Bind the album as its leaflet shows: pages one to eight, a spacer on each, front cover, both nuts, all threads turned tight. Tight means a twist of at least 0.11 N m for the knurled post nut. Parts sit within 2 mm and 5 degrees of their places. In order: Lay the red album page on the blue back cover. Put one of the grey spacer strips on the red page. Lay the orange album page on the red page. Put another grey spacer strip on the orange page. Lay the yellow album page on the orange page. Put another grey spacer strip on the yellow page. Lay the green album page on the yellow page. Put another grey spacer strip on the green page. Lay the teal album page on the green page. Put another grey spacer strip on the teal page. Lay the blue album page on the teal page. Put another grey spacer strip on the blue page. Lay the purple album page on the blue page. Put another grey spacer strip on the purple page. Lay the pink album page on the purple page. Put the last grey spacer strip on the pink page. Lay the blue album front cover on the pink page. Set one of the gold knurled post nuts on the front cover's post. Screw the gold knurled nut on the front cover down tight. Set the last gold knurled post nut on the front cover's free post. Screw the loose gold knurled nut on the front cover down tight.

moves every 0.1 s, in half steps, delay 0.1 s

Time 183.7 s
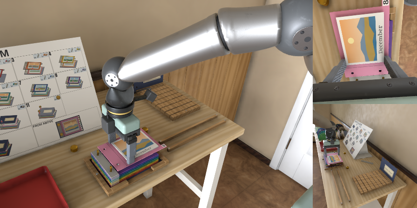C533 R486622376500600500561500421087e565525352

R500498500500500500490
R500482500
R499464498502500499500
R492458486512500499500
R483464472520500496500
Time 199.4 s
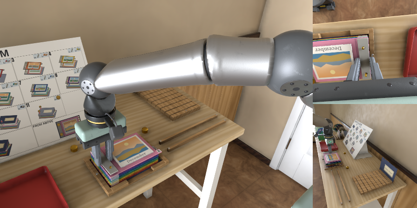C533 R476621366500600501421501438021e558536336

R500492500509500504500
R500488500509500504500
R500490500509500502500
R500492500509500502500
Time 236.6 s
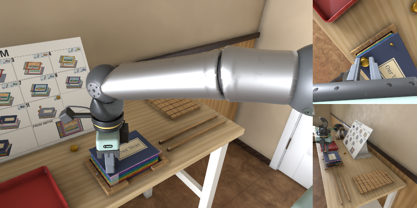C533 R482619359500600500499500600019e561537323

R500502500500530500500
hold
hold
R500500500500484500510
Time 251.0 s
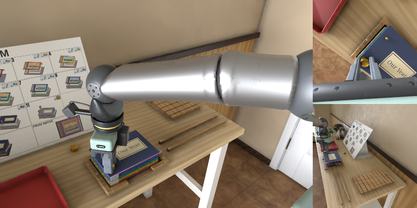C533 R482620359500600500514500599020e561538322

hold
hold
R500500500500484500510
R500498500500464500508e501498502
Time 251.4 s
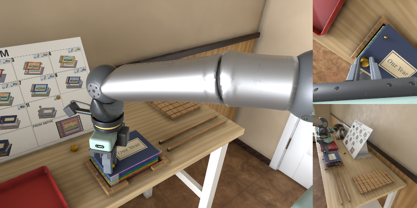C533 R482620359500600500511500599028e561537323

R500498500500436500500
R500500500500410500500
R501500502500400500500
R500500500500398500500
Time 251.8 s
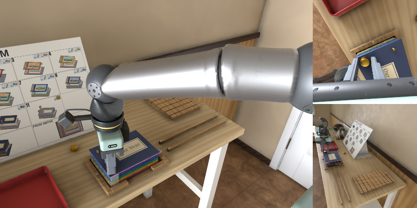C533 R482620359500600500451500587028e562535326

R500500500500398500500
R500500500500398500500e503488518
R500500500500398500500
R500500500500398500500
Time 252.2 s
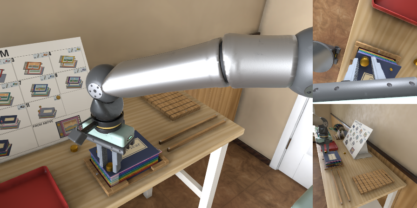C533 R482620359500600500404500527028e562531331

R500500500500398500500
R500500500500398500500
R500500500500398500500
R500498500500398500500
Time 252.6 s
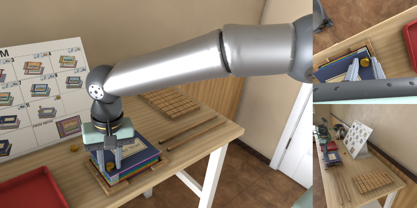C533 R482620359500600500413500451028e563528337

R500500500500398500500e502492520
R500500500500398500500
R502500499500398500500
R501500502500398500500
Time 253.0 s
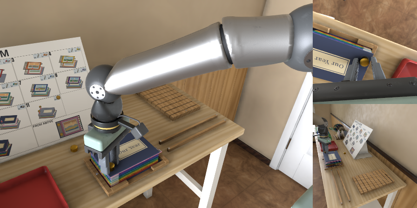C533 R482619359500600500474500404028e564526342

R500500500500398500500
R499500498500398500500
R500500500500398500500
R500500500500398500500e502500520
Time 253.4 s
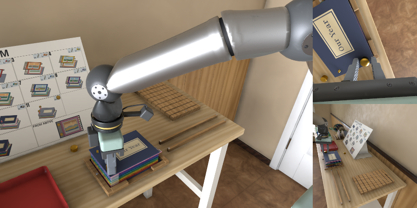C533 R482620359500600500550500413028e564525349

R500500500500398500500
R500500500500398500500
R501498502500398500500
R500500500500398500500
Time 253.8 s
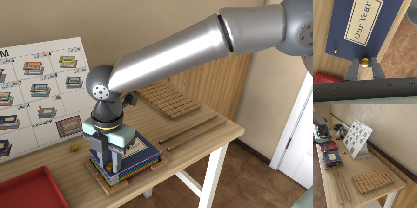C533 R482619359500600500597500474028e565525355

R500500500500398500500
R500500500500398500500
R500500500500398500500
R500502500500402500500e499502519
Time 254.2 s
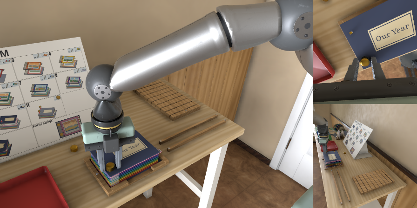C533 R482619359500600500586500551028e565526361

R500500500500420500500
R499500498500442500500
R501500502500470500500
R500500500
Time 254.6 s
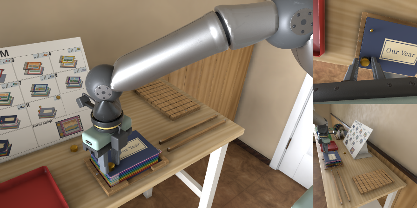C533 R482619359500600500555500583028e565526364

hold
R500502500500500500500
hold
R500500500500502500492
R500500500500514500500
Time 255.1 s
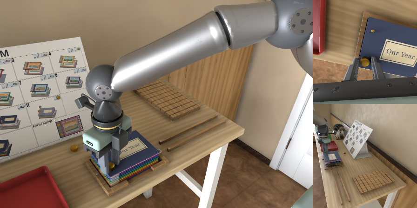C533 R482620359500600500555500583027e565526364

R500500500500534500492
R500500500500564500500
R500500500500588500500
R500500500500600500500
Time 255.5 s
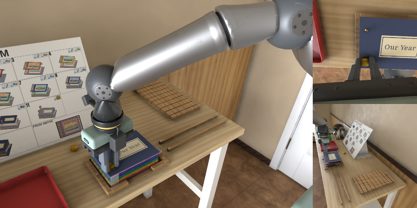C533 R482619359500600500581500558019e565526361

R500500500500602500492
R500500500500602500500
R500500500500602500500e499498467
R500500500500602500500
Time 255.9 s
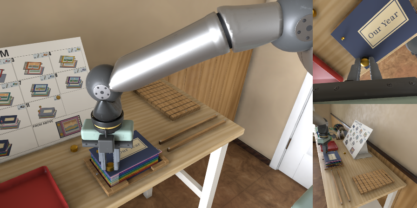C533 R482620359500600500599500484019e565525355

R500500500500602500500
R500500500500602500500
R500500500500602500500
R500500500500602500500
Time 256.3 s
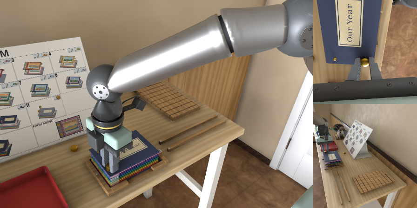C533 R482620359500600500558500419019e565525349

R500500500499602498500
R500500500499604498500e496510466
R500500500500604500500
R500500500502602499500
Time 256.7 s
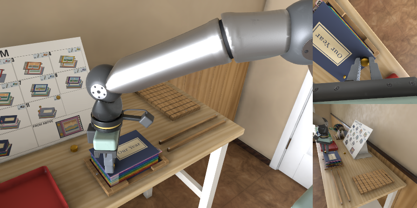C533 R482620359500600500483500401019e564527342

R500500500500596500500
R500500500500572500500
R500500500500548500500
R500500500500536500500
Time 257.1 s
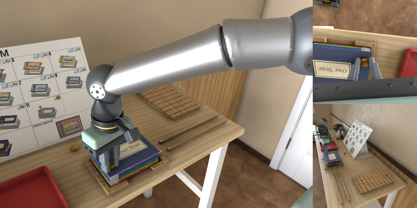C533 R482620359500600500428500430019e564528338

R500500500500534500500
R500500500500534500500
R500500500500538500500
R500500500500562500500
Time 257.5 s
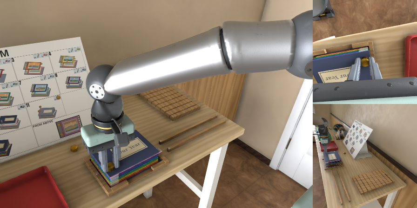C533 R482620359500600500412500452019e563529336

R500502500500588500500
R500502500500600500500e495516470
R502500499500598500500
R502500499500574500492
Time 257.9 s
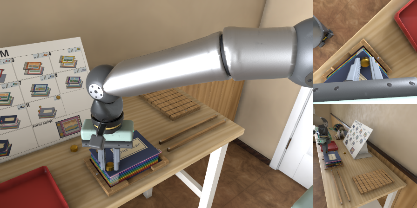C533 R482620359500600500403500525020e563531331

R501500502500548500500
R500500500499536498500
R499500498500534500500
R500502500500536500500
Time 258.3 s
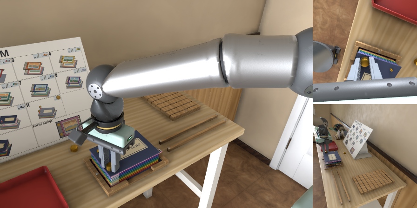C533 R482620359500600500414500551020e562533329

R500502500500534500500
R502500499500528500500
R502500499500522500500
R500500500500518500500
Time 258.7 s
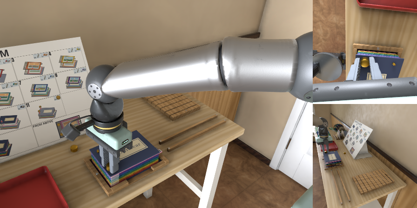C533 R482620359500600500429500571020e562533328

R500500500500516500500
R500500500500518500500
R500500500500518500500
hold
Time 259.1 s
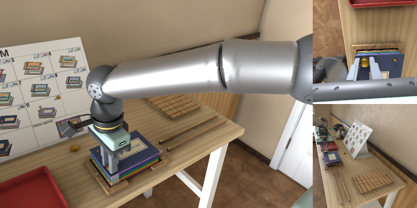C533 R482620359500600500438500579020e562534327

hold
R500502500500516500500
R500502500500534500500
R502502499499544498500e497512484
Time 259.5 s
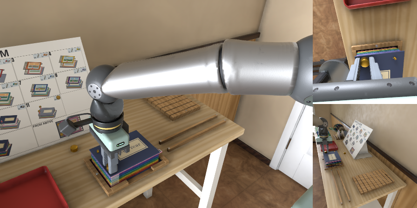C533 R482620359500600500447500585020e562534326

R502502499499552498500
R499502498500556500500
R500502500500556500500
R502502499500556500500
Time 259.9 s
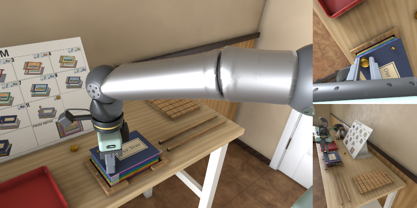C533 R482620359500600500484500599020e561537323

R499502498500552500500
R499502498500532500500
hold
R499502498500502500500
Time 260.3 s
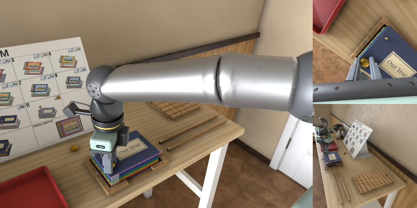C533 R482620359500600500514500599020e561538322

hold
hold
R499502498500508500490
R499502498500516500500
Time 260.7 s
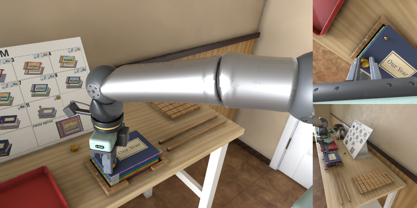C533 R482620359500600500516500599020e561538322

R501502498500518500500
R501502498500518500500
R499502498498522501500
R499502498498524501500
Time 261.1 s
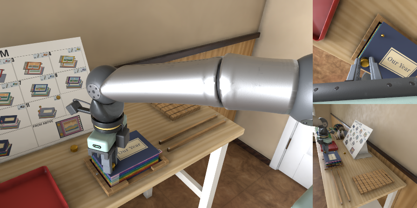C533 R482620359500600500533500594019e561539321

R499502498500516500500
hold
hold
R499502498499498498511
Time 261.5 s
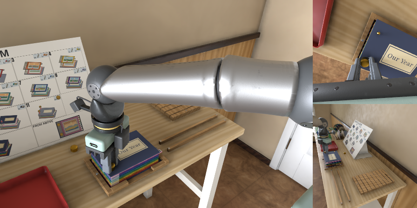C533 R482620359500600500540500592019e561539321

hold
hold
hold
hold
hold
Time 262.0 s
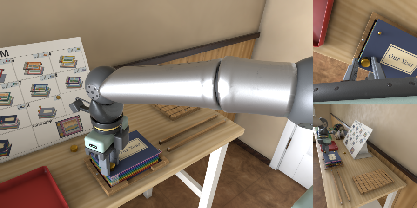C533 R482620359500600500539500592030e561540321

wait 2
R497482503501498502500
R490466509501496504500e502492506
R467468530500484508500e489504526
R442478550501472512500
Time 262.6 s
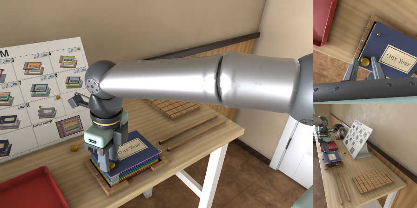C533 R480615361498600500536500593030e560539323

R429486563503468516500
R426490561503466518500
R427492563503466518500
R425492564501466518500
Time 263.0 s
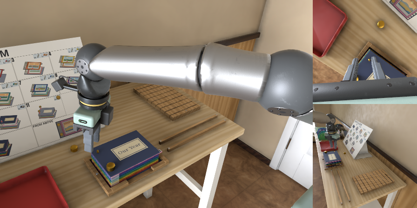C533 R464612374487599501512501599030e554545339

R428500561501466516500
R435510555500468515500
R456522536499480511500
R480530516500492506500
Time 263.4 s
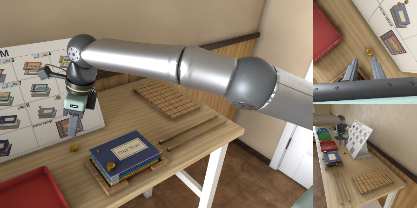C533 R450613387476597497487500599030e549558358

R492520502
hold
R500502500
hold
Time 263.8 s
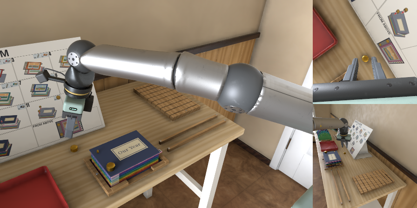C533 R449617388475597496486500599030e548559359

R499504498
R500520500
R500540500
R500556500
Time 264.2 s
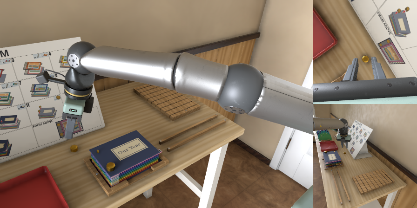C533 R449620388475597497486500599030e548561358

R500562500
R500550500
R500530500
R500512500
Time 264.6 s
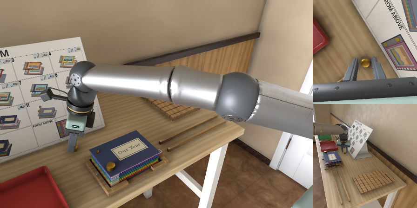C533 R448632388475597497486500599030e547564357

hold
hold
hold
R500500500500498500492
hold
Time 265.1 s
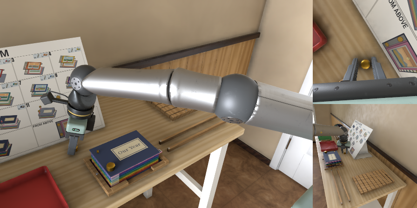C533 R448632388475597496486500599030e547564357

hold
R500500500500500500492
hold
hold
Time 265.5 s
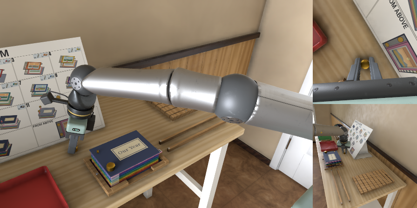C533 R448632388474597496485500599019e547564357

R500488500
R500470500500500500492
R504444499e505476494
R507422496e509462489
